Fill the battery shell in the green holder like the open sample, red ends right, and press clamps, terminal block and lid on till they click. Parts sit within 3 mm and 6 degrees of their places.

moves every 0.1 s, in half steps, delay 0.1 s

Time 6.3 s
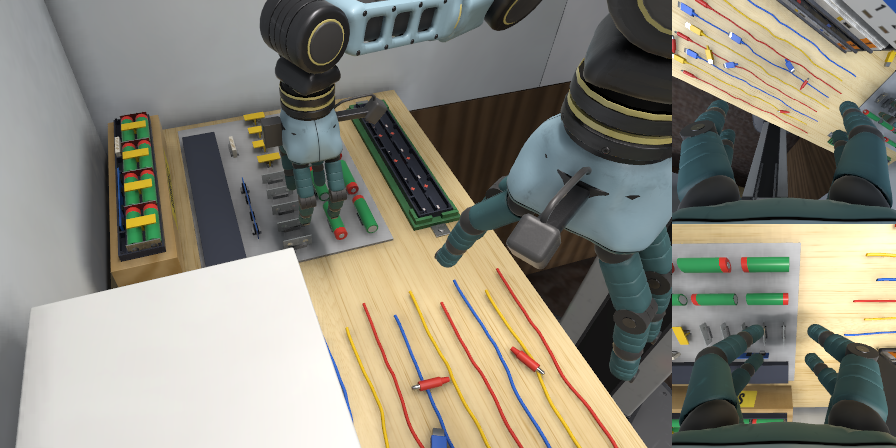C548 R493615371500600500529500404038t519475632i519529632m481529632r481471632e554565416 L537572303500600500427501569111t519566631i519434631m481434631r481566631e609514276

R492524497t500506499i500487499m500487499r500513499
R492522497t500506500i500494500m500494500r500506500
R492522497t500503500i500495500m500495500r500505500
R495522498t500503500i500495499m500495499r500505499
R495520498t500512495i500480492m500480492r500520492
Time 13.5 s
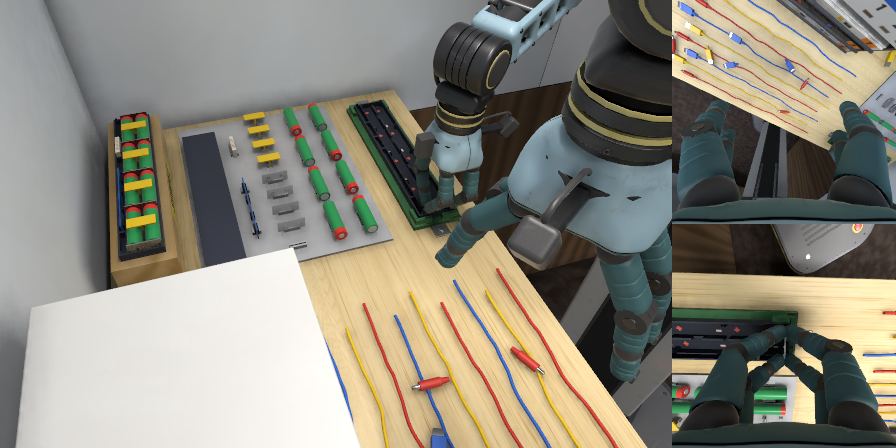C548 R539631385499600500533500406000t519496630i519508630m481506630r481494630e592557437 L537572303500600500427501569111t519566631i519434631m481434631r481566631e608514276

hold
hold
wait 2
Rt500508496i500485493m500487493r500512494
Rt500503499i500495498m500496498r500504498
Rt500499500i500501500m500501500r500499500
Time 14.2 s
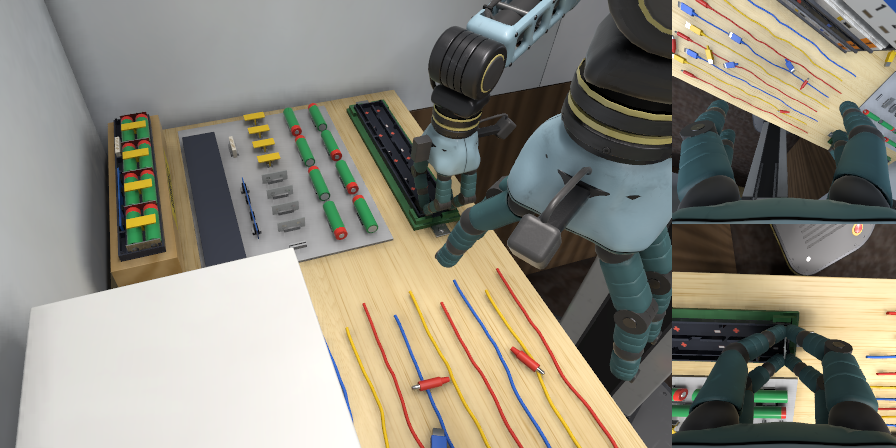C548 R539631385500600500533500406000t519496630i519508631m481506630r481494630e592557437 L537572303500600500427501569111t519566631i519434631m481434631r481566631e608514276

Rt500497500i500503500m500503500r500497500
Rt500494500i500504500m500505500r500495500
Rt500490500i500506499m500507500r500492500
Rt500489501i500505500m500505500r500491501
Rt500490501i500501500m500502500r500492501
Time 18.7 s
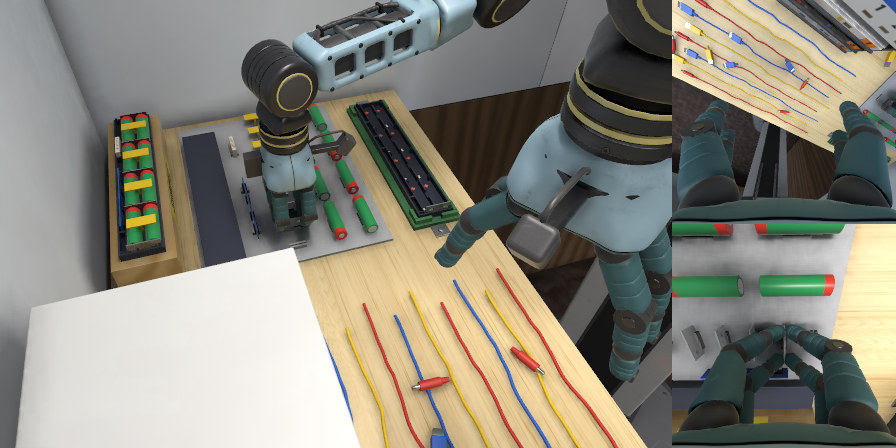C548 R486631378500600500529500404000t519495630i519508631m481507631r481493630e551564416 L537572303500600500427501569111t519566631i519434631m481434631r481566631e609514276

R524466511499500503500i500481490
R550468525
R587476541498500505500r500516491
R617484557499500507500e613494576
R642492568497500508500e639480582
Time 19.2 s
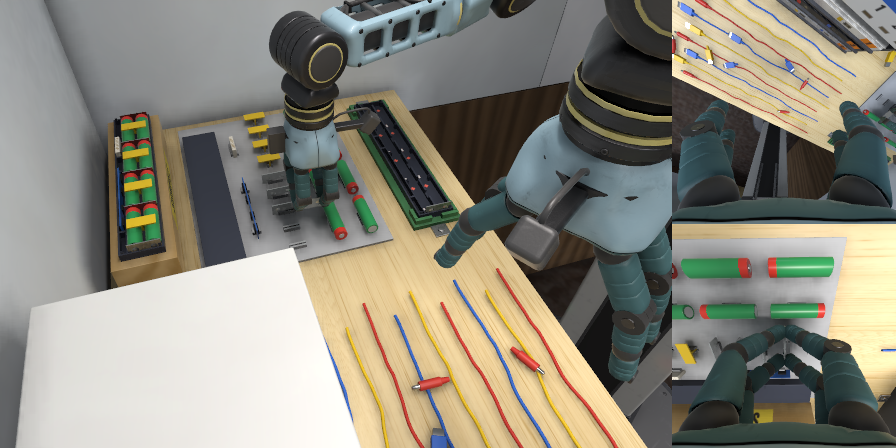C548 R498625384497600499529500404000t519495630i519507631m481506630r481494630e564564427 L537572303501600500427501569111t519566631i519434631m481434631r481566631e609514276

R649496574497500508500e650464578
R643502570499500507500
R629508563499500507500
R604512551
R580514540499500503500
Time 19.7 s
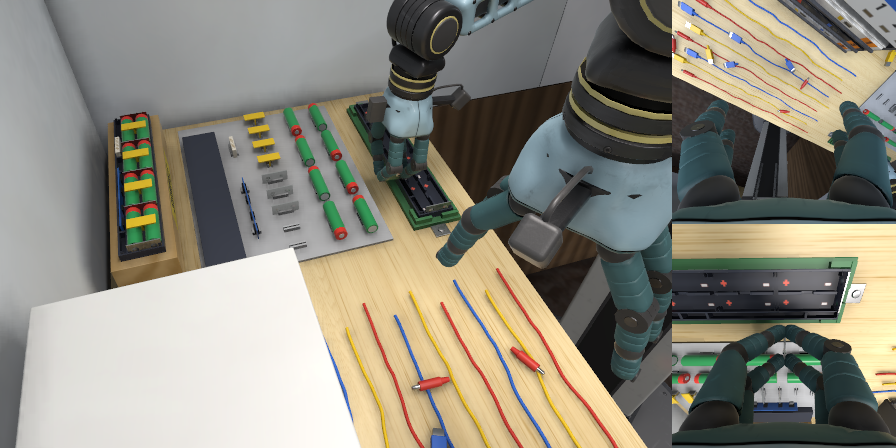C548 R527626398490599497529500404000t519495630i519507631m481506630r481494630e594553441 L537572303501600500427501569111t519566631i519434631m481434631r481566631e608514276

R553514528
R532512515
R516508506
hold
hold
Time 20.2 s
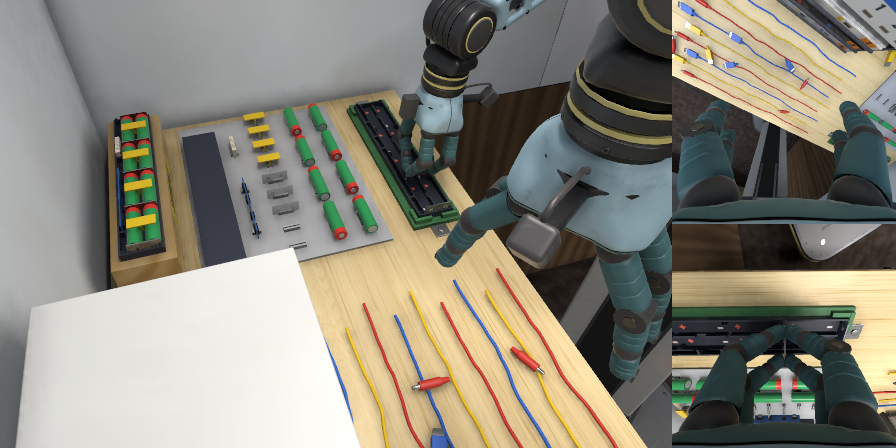C548 R534628401490599497529500404000t519495630i519507631m481506630r481494630e600549443 L537572303500600500427501569111t519566631i519434631m481434631r481566631e608514276

R503500501
R503500501501500502500
hold
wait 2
R502500499500498500500
R503502501501496502500
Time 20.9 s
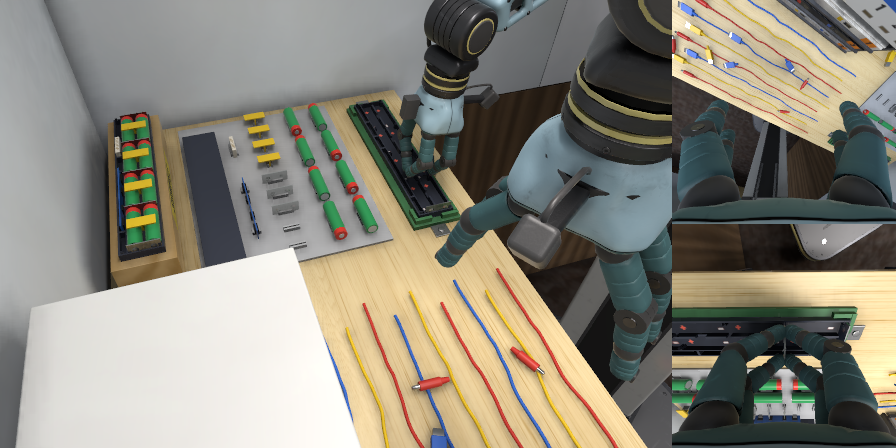C548 R534628402490599497529500404000t519495630i519507631m481506630r481494630e600549443 L537572303500600500427501569111t519566631i519434631m481434631r481566631e608514276

R503504501501496502500
R503504501
R504504500500498500500
R505502502
R503502501503500492500
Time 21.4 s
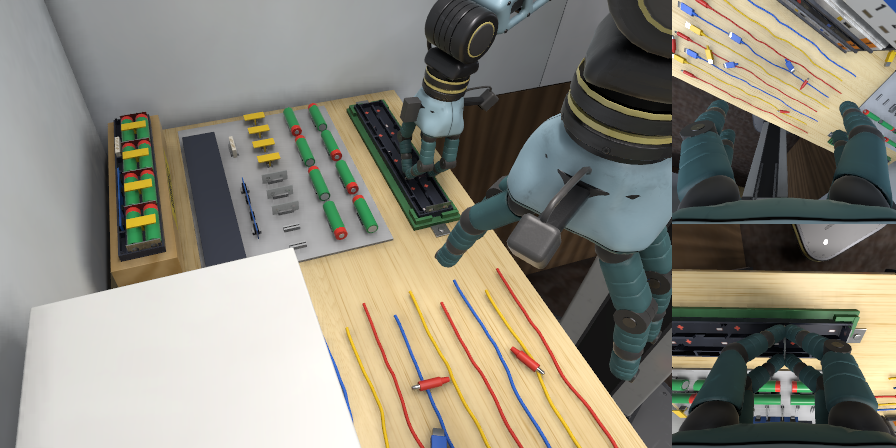C548 R534630402489599497532501405000t519495630i519507631m481506630r481494630e600549443 L537572303500600500427501569111t519566631i519434631m481434631r481566631e608514276

R500504500505500485500
R497506499506500482500
R497506499503500488500
R497504499501500493500
R502502499
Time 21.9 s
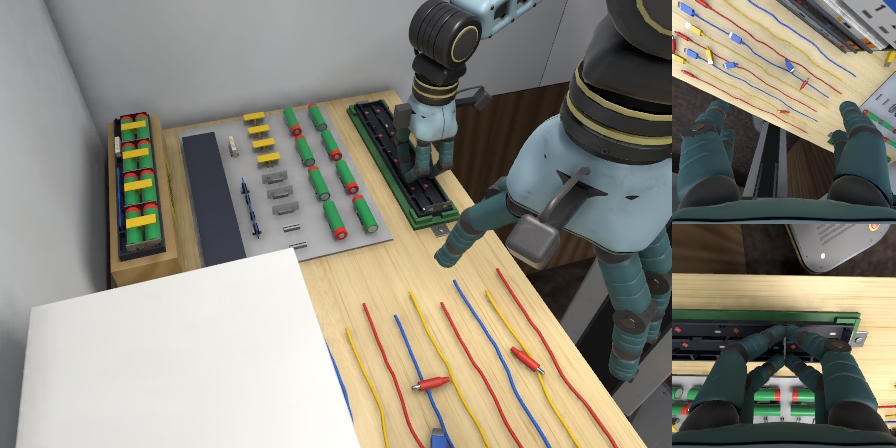C548 R534631402498600500532500405000t519495630i519507631m481506630r481494630e595551443 L537572303500600500427501569111t519566631i519434631m481434631r481566631e608514276

hold
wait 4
R502498499t500508496i500485492m500487493r500512494
Rt500503499i500495498m500496498r500504498
Rt500499500i500501500m500501500r500499500
Rt500497500i500503500m500503500r500497500
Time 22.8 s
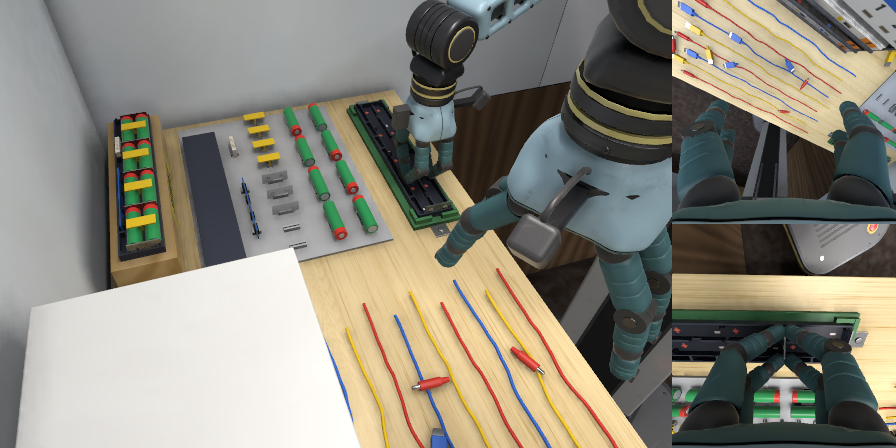C548 R534631402499600500532500405000t519494631i519508631m481507631r481493630e594552443 L537572303500600500427501569111t519566631i519434631m481434631r481566631e608514276

Rt500495500i500505500m500505500r500495500
Rt500492500i500507500m500507500r500493500
Rt500494500i500504500m500505500r500495500
hold
R503498501
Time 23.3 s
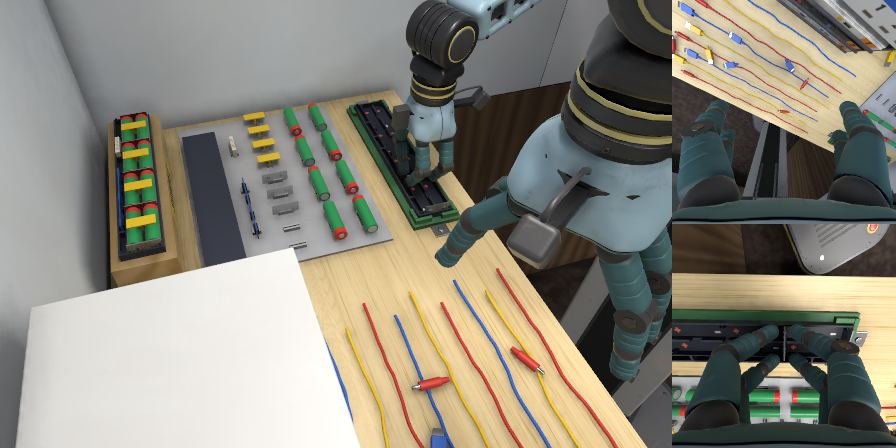C548 R534631402499600500532500405011t519487631i519514631m481514631r481487630e594552443 L537572303500600500427501569111t519566631i519434631m481434631r481566631e608514276

R503492501r500500501
R503486501t500499501i500501501m500501501r500499501
R503478501i500501500e506498500
R500474500t500499500r500499500
R480474493
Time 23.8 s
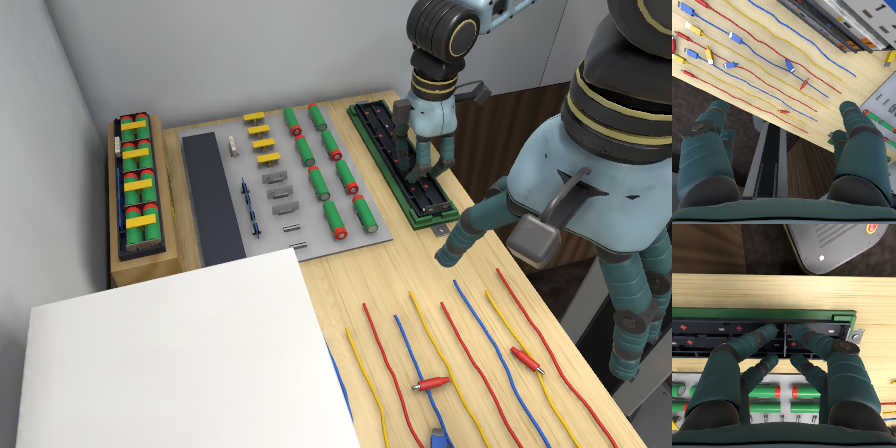C548 R534628402499600500532500405013t519485631i519515631m481515631r481486631e595551443 L537572303500600500427501569111t519566631i519434631m481434631r481566631e608515276

R453480485
R413486474500502500500
R382492463
R359494455e373548445
R350496453500502500500e367538437
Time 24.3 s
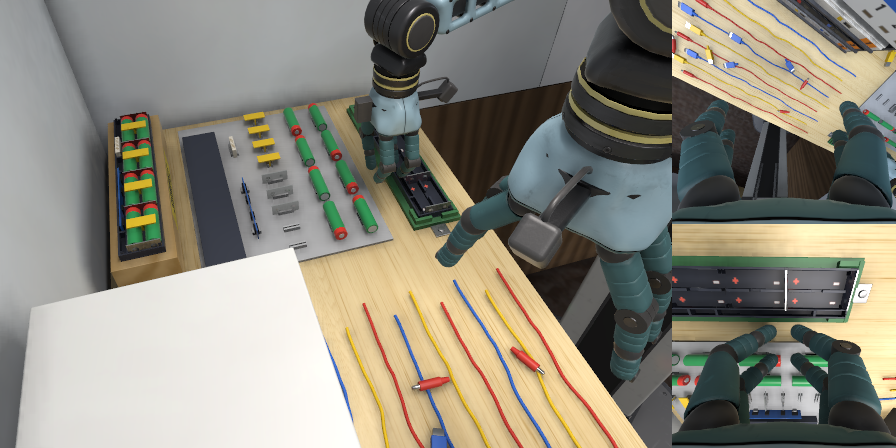C548 R517625397500600500531500405014t519485631i519515631m481515632r481485631e583557440 L537572303500600500427501569111t519566631i519434631m481434631r481566631e608515276

R358498456e372526433
R373502461
R397506468501502502500
R422508474
R450508484
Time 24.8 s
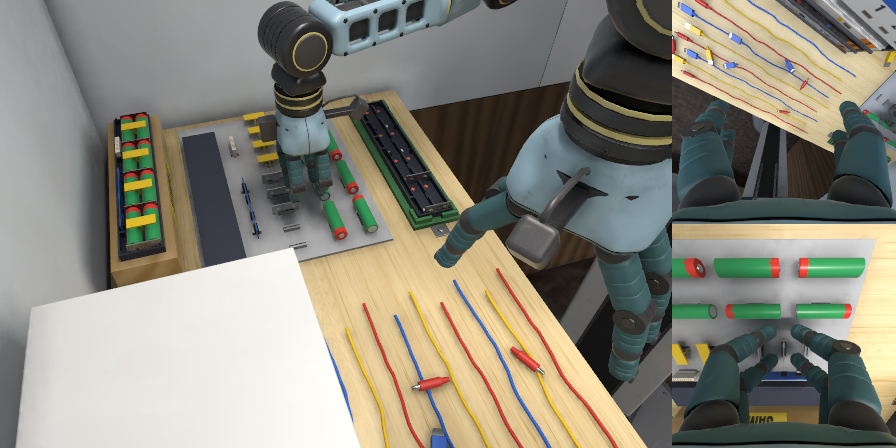C548 R487626387501600500529500404014t519485631i519515631m481515632r481485631e553562424 L537572303500600500427501569111t519566631i519434631m481434631r481566631e609514276

R473508492
R490504496
R499502498
R502500499
hold
hold
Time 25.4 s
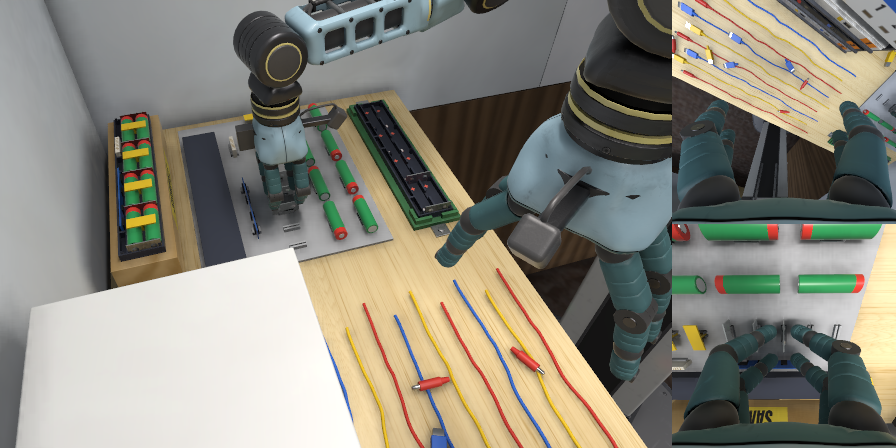C548 R483628386500600500529500404014t519485631i519515631m481515632r481485631e550562422 L537572303500600500427501569111t519566631i519434631m481434631r481566631e609514276

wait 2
R503508501
R503518501
R503522501
R503520501
R502514499
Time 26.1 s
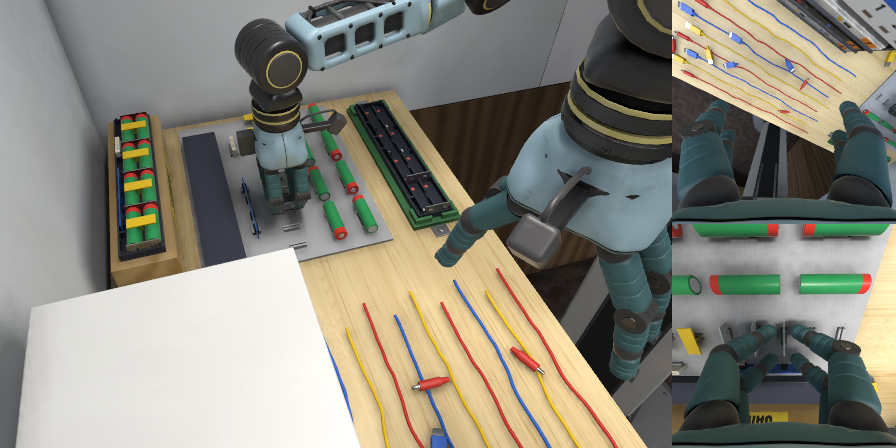C548 R483630386500600500529500404014t519485631i519515631m481515632r481485631e550562421 L537572303500600500427501569111t519566631i519434631m481434631r481566631e609514276

R503510501t500504500i500496500m500494499r500505500
hold
Rt500504500i500496500m500494500
Rt500504500i500496500m500495500r500505500
Rt500504500i500496500m500496500r500505500
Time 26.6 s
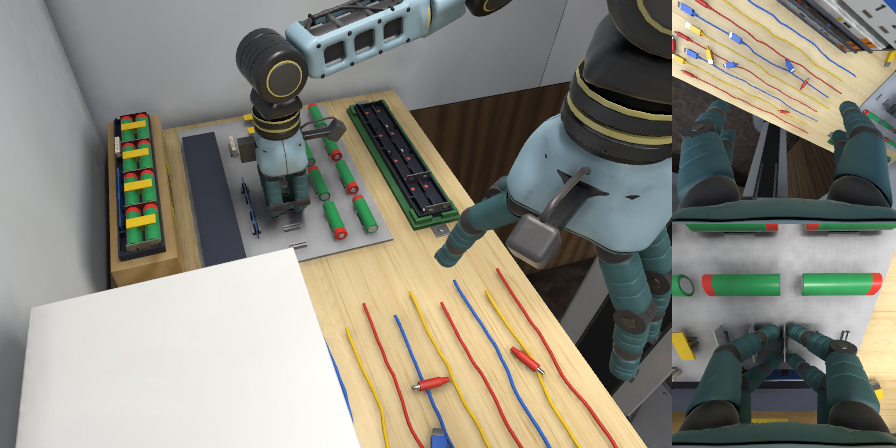C548 R483633387500600500529500404006t519489631i519511631m481510631r481490631e550562421 L537572303500600500427501569111t519566631i519434631m481434631r481566631e609514276

Rt500504500i500496500m500495500r500505500
R504496498t500504500i500496500m500498500r500502500
R504492498t500501500i500499500
R502486499t500504498i500493497m500491496r500509496
R503476501t500508495i500485492m500484491r500516491
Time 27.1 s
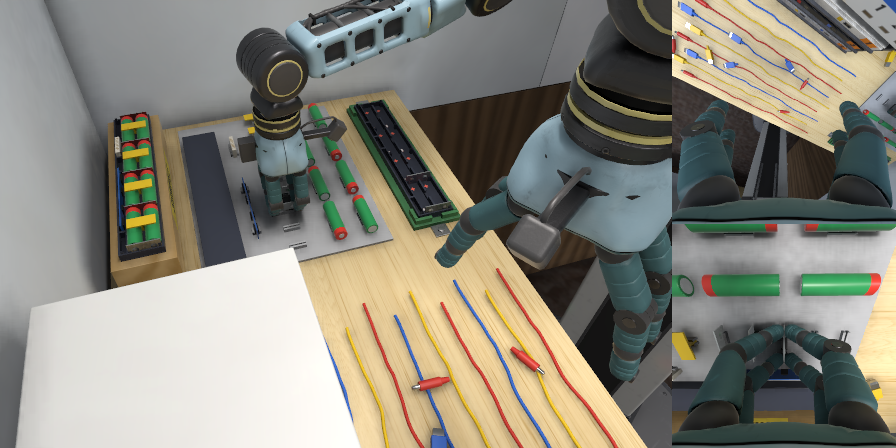C548 R483633386500600500529500404000t519493631i519508631m481507632r481492632e550562421 L537572303500600500427501569111t519566631i519434631m481434631r481566631e609514276

R506466504t500511494i500481490m500480489r500520489
R524466516499500503500i500483490
R546468532i500483491m500482490
R582478556498500505500i500484491e585496562
R613484576499500507500e619488576
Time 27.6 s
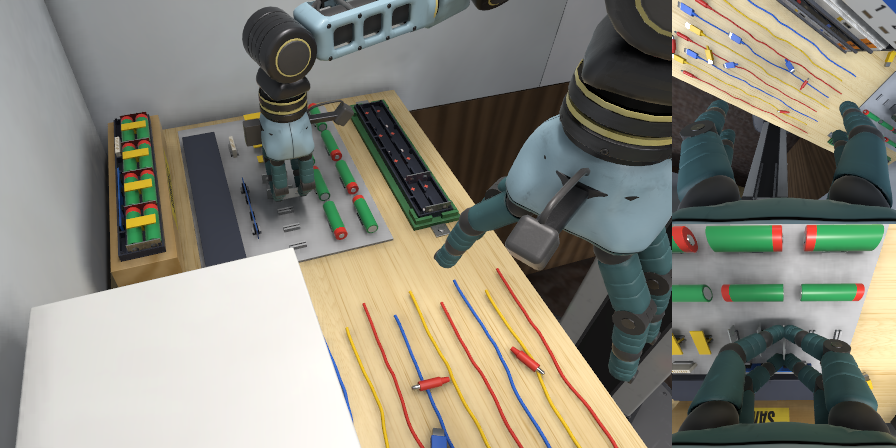C548 R487626390498600500529500404000t519494630i519506630m481506631r481494631e558562429 L537572303501600500427501569111t519566631i519434631m481434631r481566631e609514276

R634492591497500508500e645474582
R642496599497500508500e654456576
R636502595499502507500
R623506585499502507500
R599512569
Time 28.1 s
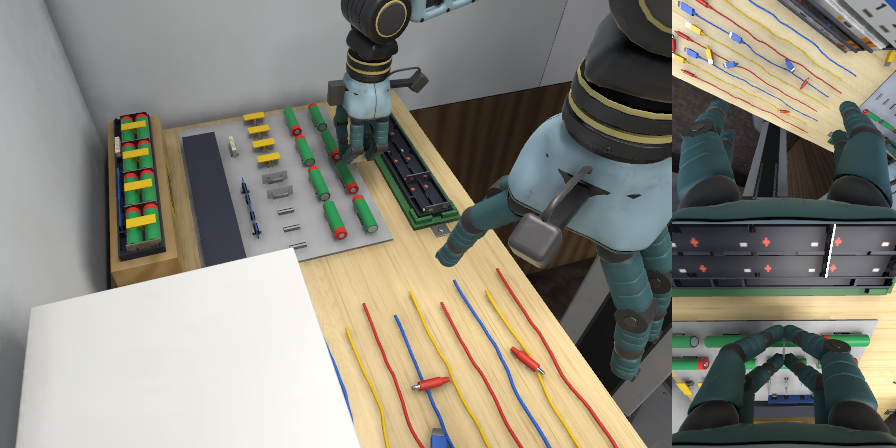C548 R516625409492600497529500404000t519494630i519506630m481506631r481494631e590552444 L537572303501600500427501569111t519566631i519434631m481434631r481566631e609514276

R577514554499500503500
R550514535
R530510520501500502500
R515506509
R508504503
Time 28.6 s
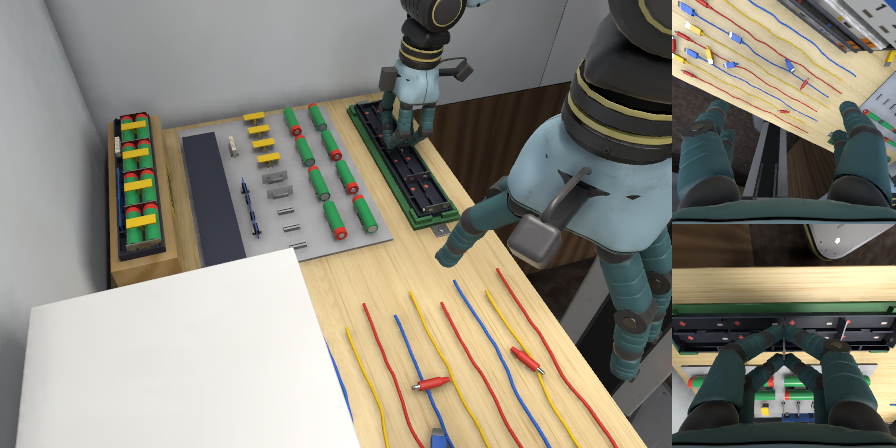C548 R528628418490599497529500404000t519494630i519506630m481506631r481494631e600546446 L537572303501600500427501569111t519566631i519434631m481434631r481566631e608514276

hold
hold
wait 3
R502500499500498500500
R501502497
R501504497
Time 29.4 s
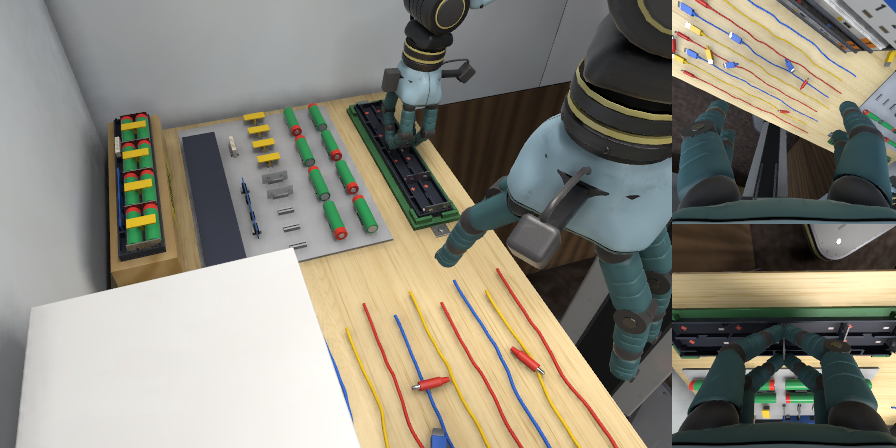C548 R529628418490599497529500404000t519494630i519506630m481506631r481494631e601545446 L537572303500600500427501569111t519566631i519434631m481434631r481566631e608514276

R502504499500498500500
R504504500
R507502501
R504502500501500493500
R500504500505500485500e472518496
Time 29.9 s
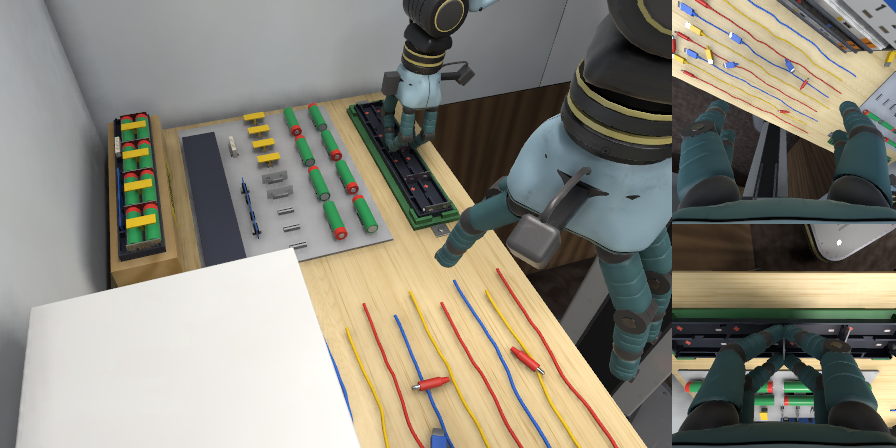C548 R529629418490599497530500405000t519494630i519506630m481506631r481494631e600546446 L537572303500600500427501569111t519566631i519434631m481434631r481566631e608514276

R497506499506500482500
R497506499505500487500
R499504498
R502502499
hold
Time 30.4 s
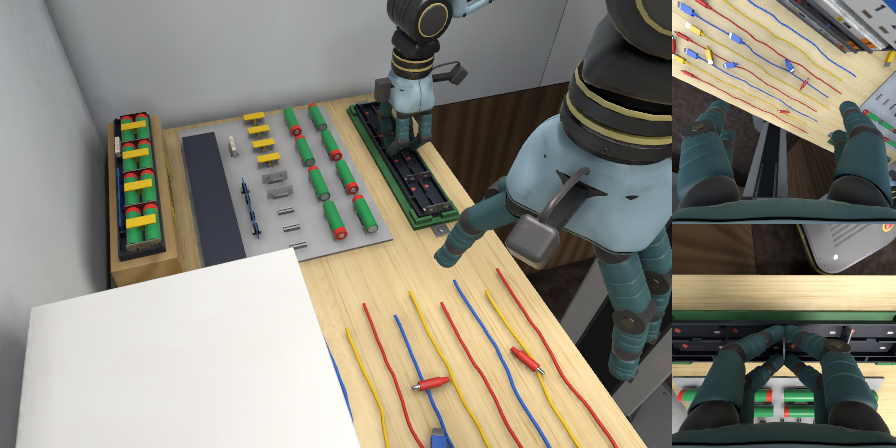C548 R529631418500600500530500405000t519494630i519506630m481506631r481494631e595549446 L537572303500600500427501569111t519566631i519434631m481434631r481566631e609514276

R503500501
hold
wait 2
R503498501t500507497i500488494m500486493r500514493
Rt500502499i500496498m500495498r500505498
Rt500499500i500501500m500501500r500499500
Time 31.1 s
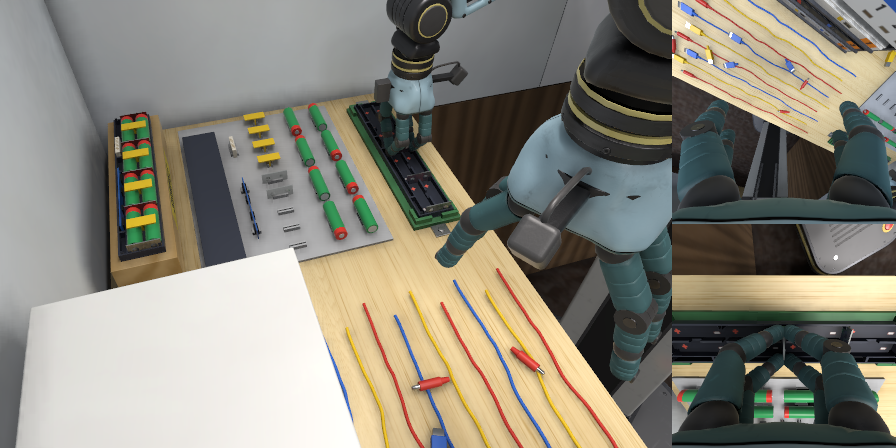C548 R529631418499600500530500405000t519494630i519507630m481506631r481494631e595549446 L537572303500600500427501569111t519566631i519434631m481434631r481566631e608514276

R502498499t500497500i500503500m500503500r500497500
Rt500495500i500505500m500505500r500495500
Rt500494500i500506500m500507499r500494499
Rm500506500r500495500
Rt500497501m500503500
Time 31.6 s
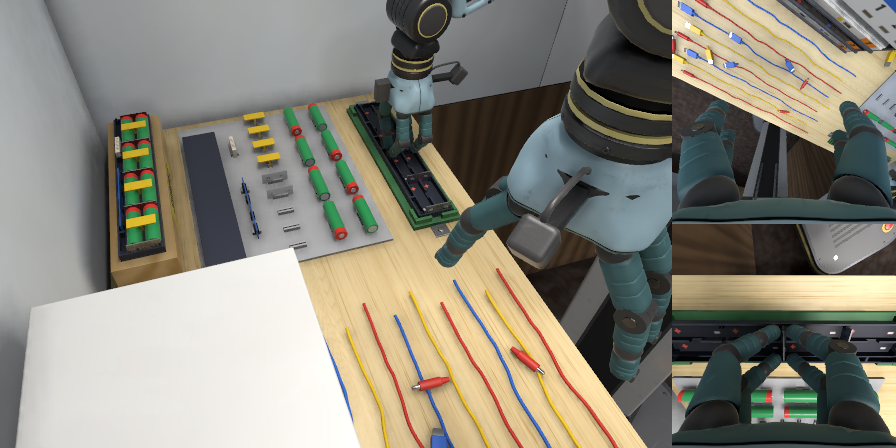C548 R529631418500600500530500405009t519487630i519513631m481513631r481487631e595549446 L537572303500600500427501569111t519566631i519434631m481434631r481566631e608514276

Rt500499501
R503492501
R503486501t500499500i500501500m500501500r500499500
R503478501
R499472498r500499500
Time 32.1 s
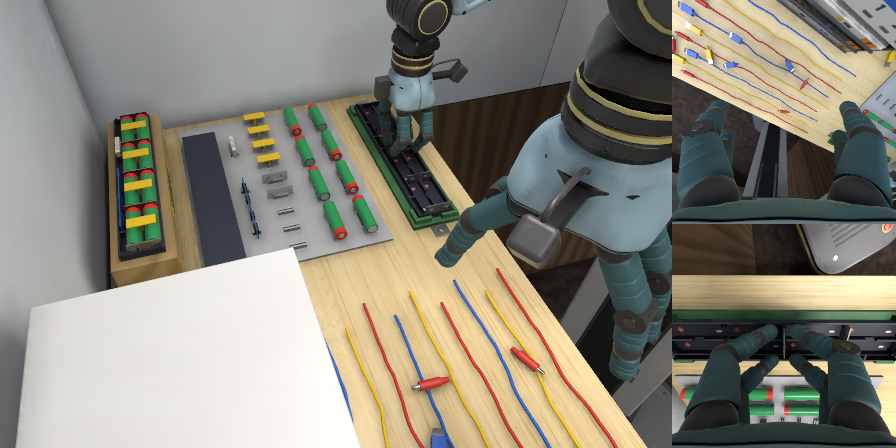C548 R529629418499600500530500405013t519485631i519514631m481514631r481486631e596548446 L537572303500600500427501569111t519566631i519434631m481434631r481566631e608514276

R480474489
R456480477
R417488459
R387492444
R365494433e368552454
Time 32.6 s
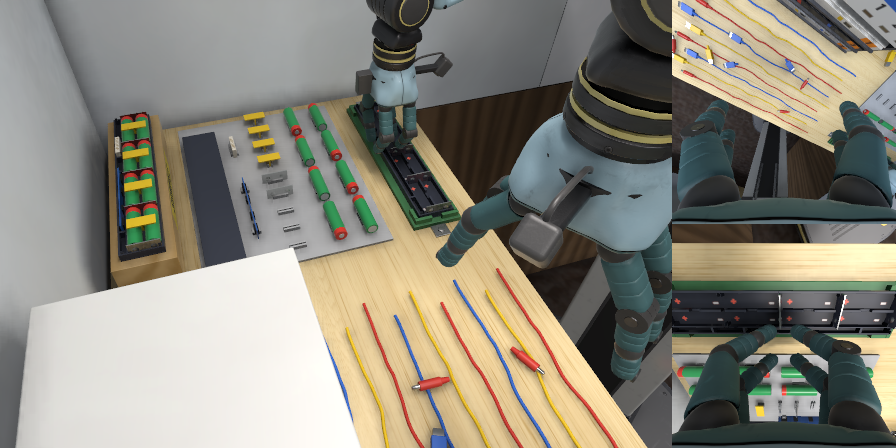C548 R516625412500600500530500405013t519485631i519515631m481515631r481485631e583553445 L537572303500600500427501569111t519566631i519434631m481434631r481566631e608514276

R359494429498502501500e362544441
R365498433e370530434
R379500440e381516433
R402506453e405508440
R426508464
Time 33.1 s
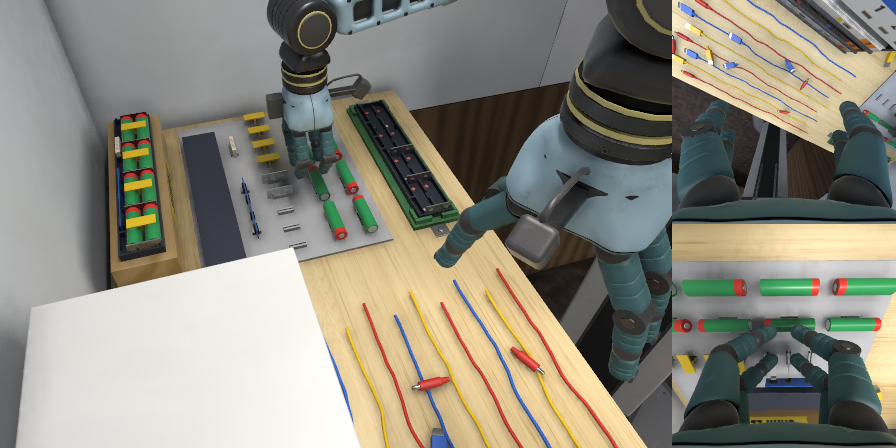C548 R487626398501600500529500404013t519485631i519515631m481515631r481485631e556560431 L537572303500600500427501569111t519566631i519434631m481434631r481566631e609514276

R453508476
R475506487501500502500
R491506493
hold
hold
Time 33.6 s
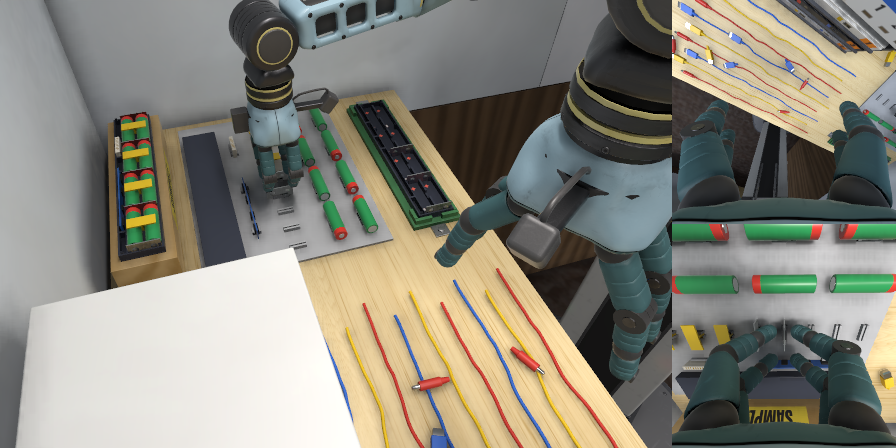C548 R480628395500600500529500404013t519485631i519515631m481515631r481485631e549560426 L537572303500600500427501569111t519566631i519434631m481434631r481566631e609514276

hold
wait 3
R503508501
R504518500
R504522500
R504520500
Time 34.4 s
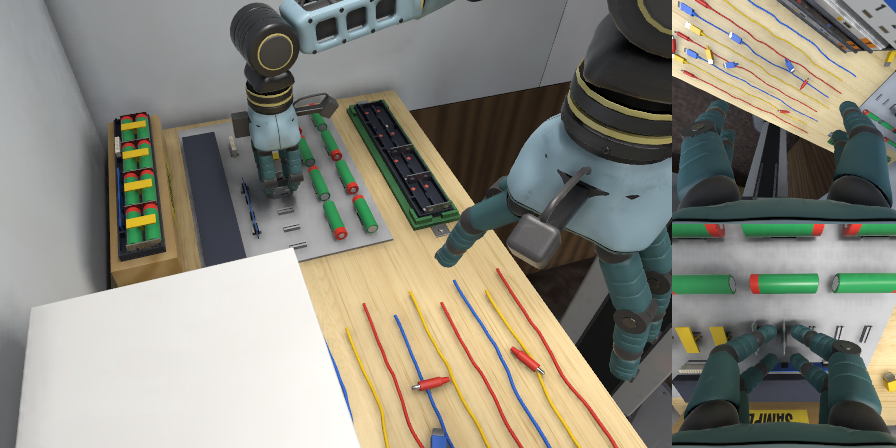C548 R480630395500600500529500404013t519485631i519515631m481515631r481485631e549560426 L537572303500600500427501569111t519566631i519434631m481434631r481566631e609514276

R502514499
R503508501t500505500i500496500m500495500r500505500
hold
R503500501
Rt500505500i500496500m500495500r500505500
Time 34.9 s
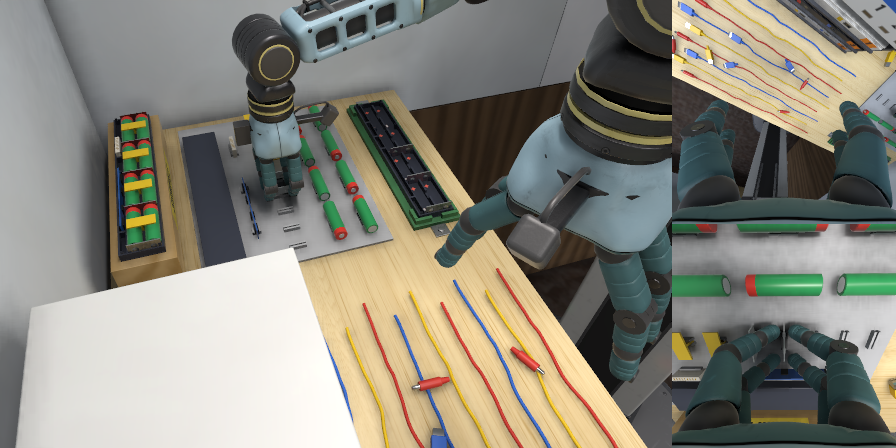C548 R480633395500600500529500404006t519489631i519512631m481511631r481489631e549560425 L537572303500600500427501569111t519566631i519434631m481434631r481566631e609514276

Rt500505500i500496500m500495500r500505500
Rt500505500r500505500
Rt500504500i500496500m500496500r500504500
R502492499t500502499i500497499m500496498r500504498
R502486499t500506496i500490495m500489494r500511494
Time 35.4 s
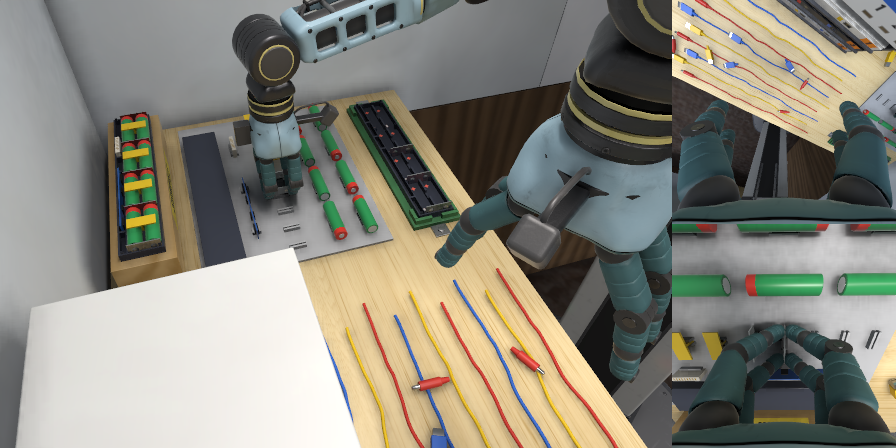C548 R480632395500600500529500404000t519494632i519509631m481508632r481493632e549560425 L537572303500600500427501569111t519566631i519434631m481434631r481566631e609514276

R502474499t500511494i500483491m500482490r500517490
R506466504t500512494i500482491m500481490r500519490
R523466518499500503500i500483491r500518490
R545470540
R580478570498500505500
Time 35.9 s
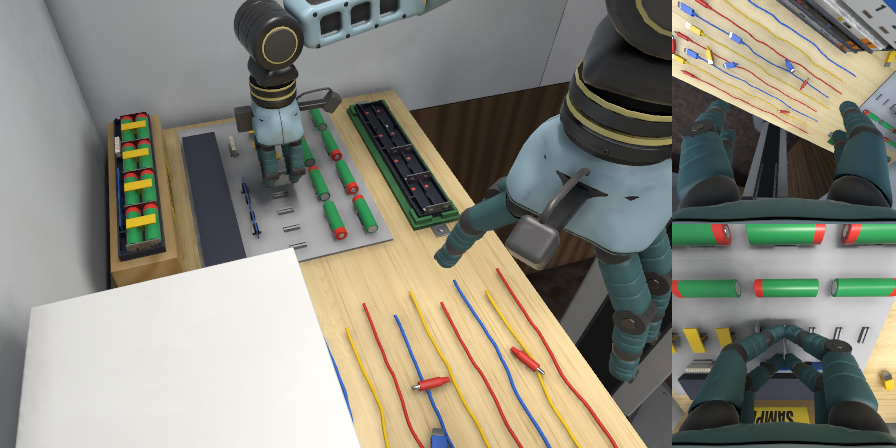C548 R482627397499600500529500404000t519495630i519507630m481506631r481494630e550560428 L537572303501600500427501569111t519566631i519434631m481434631r481566631e609514276

R607484598498500505500e620482577
R627492616497500508500
R635496623497500508500
R628502617499500507500
R615506608500500506500
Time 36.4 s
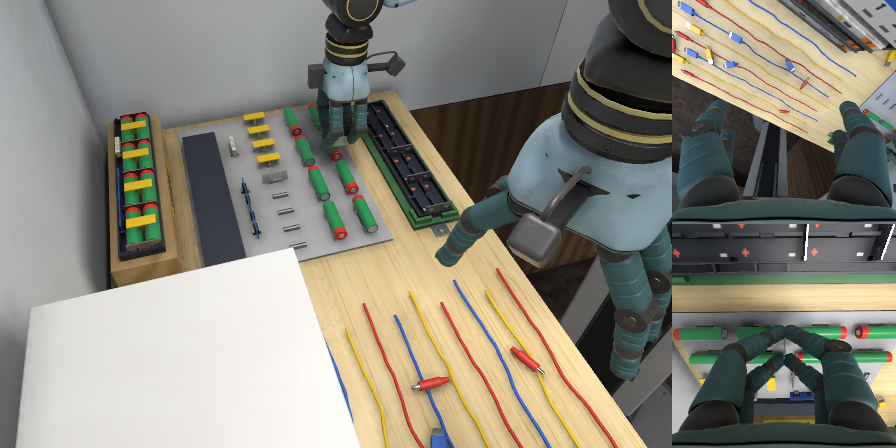C548 R509625421493600497529499404000t519495630i519507630m481506631r481494630e583552446 L537572303500600500427501569111t519566631i519434631m481434631r481566631e609514276

R594512588500500504500e600454516
R572514567500502504500e580474494
R548514542e555494481
R530510524e533504480
R515508511e516506487
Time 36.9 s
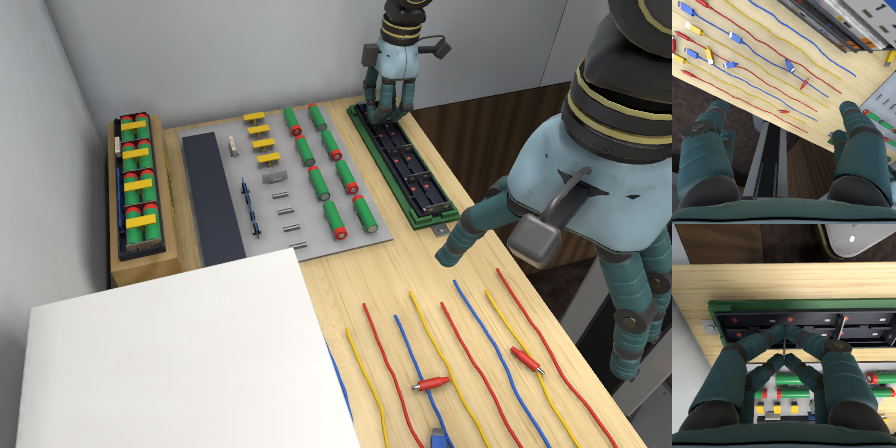C548 R523627435490599497529500404000t519495630i519507630m481506631r481494630e600546446 L537572303500600500427501569111t519566631i519434631m481434631r481566631e608514276

hold
R503502501
hold
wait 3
R503500501500498500500
R501502502
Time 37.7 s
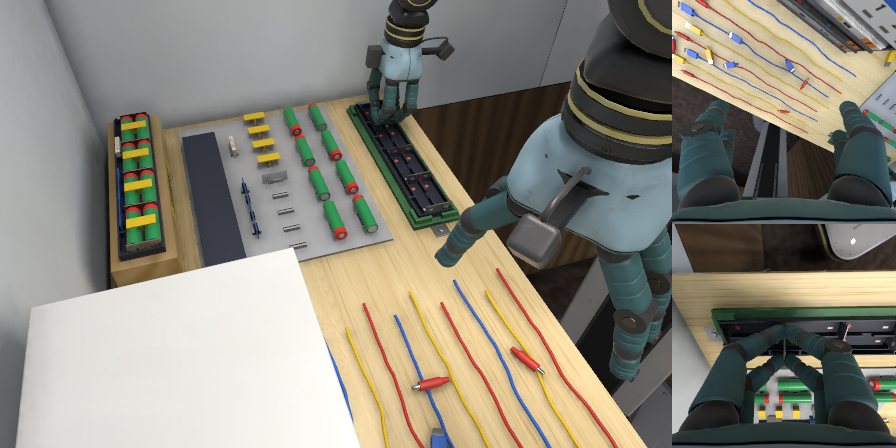C548 R524628435490599497529500404000t519495630i519507630m481506631r481494630e601546445 L537572303500600500427501569111t519566631i519434631m481434631r481566631e608514276

R501504502
R502504499
R504504500
R507502501
R504502500503500492500
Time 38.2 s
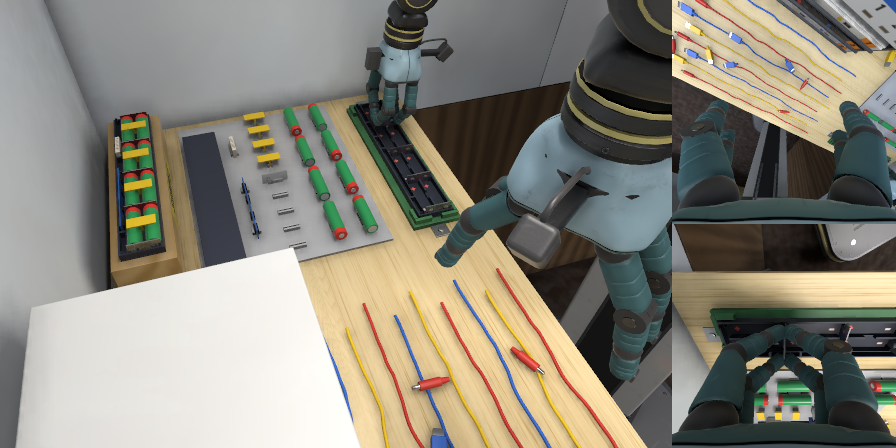C548 R524629436490599497530500404000t519495630i519507630m481506631r481494630e600547445 L537572303500600500427501569111t519566631i519434631m481434631r481566631e608514276

R500504500505500485500
R497506499506500482500
R497508499503500488500
hold
R502502499501500497500
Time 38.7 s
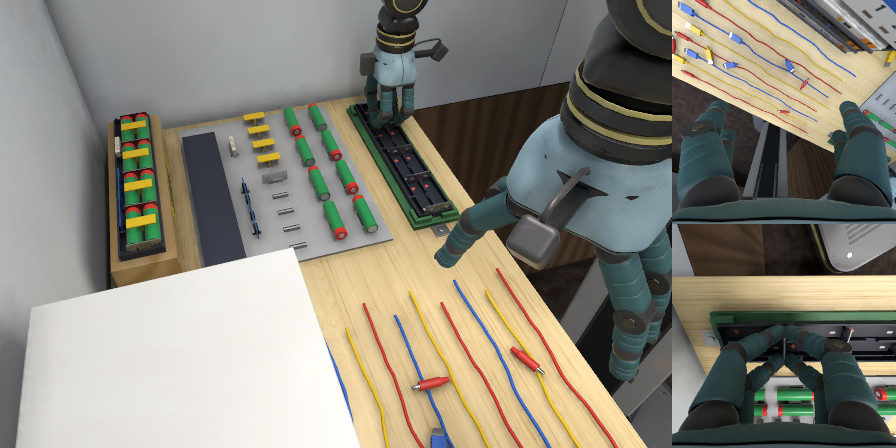C548 R523631435499600500529500404000t519495630i519507630m481506631r481494630e595548446 L537572303500600500427501569111t519566631i519434631m481434631r481566631e609514276

hold
hold
hold
hold
R503498501t500508496i500487493m500486493r500513493
Rt500503499i500495498m500495498r500505498
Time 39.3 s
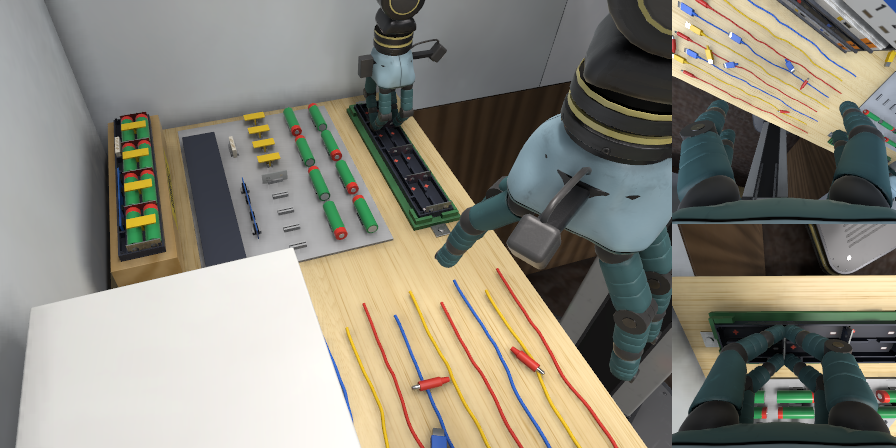C548 R523631435500600500530500404000t519495630i519507630m481506631r481494630e594548446 L537572303500600500427501569111t519566631i519434631m481434631r481566631e609514276

Rt500499500i500501500m500501500r500499500
Rt500497500i500503500m500503500r500497500
R502498499t500495500i500505500m500505500r500495500
Rt500493500i500507500m500506500r500493500
Ri500504500r500495500
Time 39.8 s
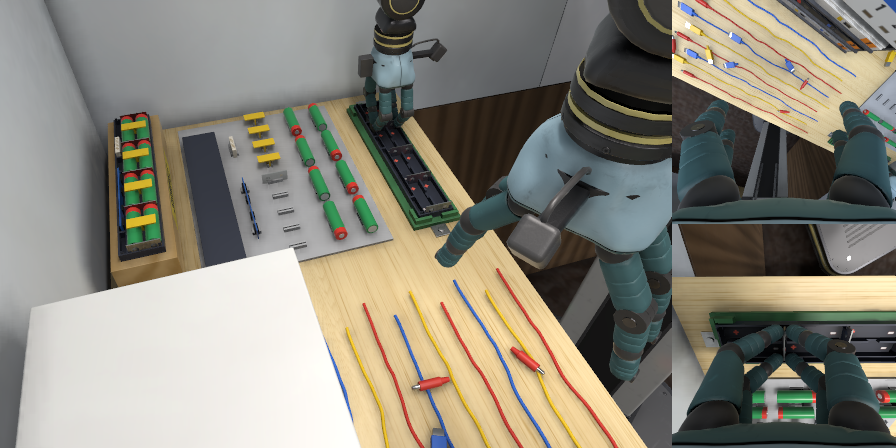C548 R523631435500600500529500404006t519490631i519512630m481511631r481489631e594548446 L537572303500600500427501569111t519566631i519434631m481434631r481566631e609514276

hold
hold
R503492501
R503486501t500499500i500501500m500501500r500499500
R503478501
R499472498m500501500
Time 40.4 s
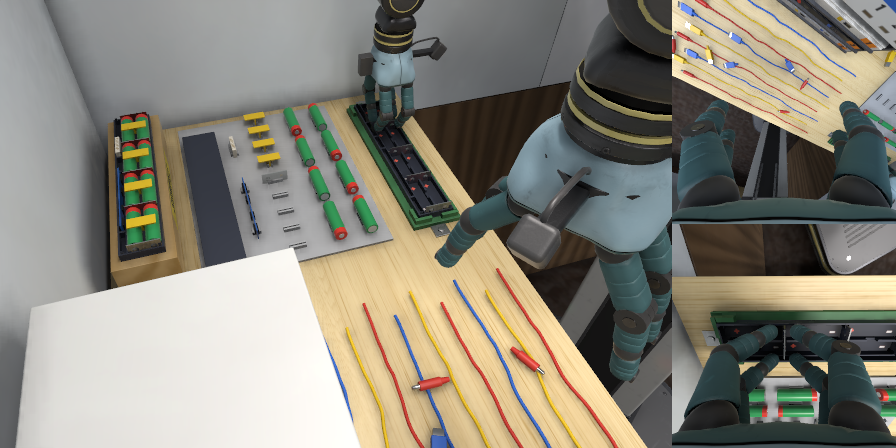C548 R523629436500600500530500404012t519486631i519514630m481514631r481486631e595548447 L537572303500600500427501569111t519566631i519434631m481434631r481566631e609514276

R482474484
R458480468
R422488444e425536486
R394492425e395546473
R373494410e370548460
